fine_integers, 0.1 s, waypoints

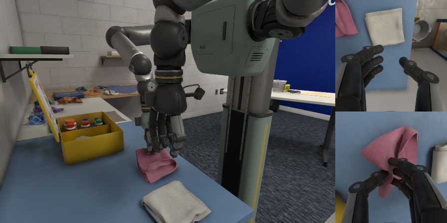R 394 -4 76, 1 16 -99, 3 99 16, 7, tips 0 -14 144, 23 3 146, 0 10 147, -23 2 145. L 466 233 212, -1 1 -100, 9 100 1, 31, tips 0 25 145, 23 -23 147, 0 -23 147, -23 -23 146. Base. Camera 676 580 412, -49 -83 -28, -86 51 1
39449,-445,7552,431,31277,2531,664,0,-1409,14393,2303,347,14558,0,1025,14659,-2303,204,14521,46646,23299,21184,-1391,-31314,-119,3068,0,2517,14503,2303,-2327,14683,0,-2320,14657,-2303,-2311,14647,0,0,0

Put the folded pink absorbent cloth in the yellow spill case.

39512,-748,12340,2190,31384,1286,133,0,480,13463,2303,-520,14140,0,-219,14172,-2303,-626,14104,46660,23352,21164,-1283,-31405,-115,3091,0,2528,14498,2303,-2333,14677,0,-2364,14583,-2303,-2343,14626,-21,17,2
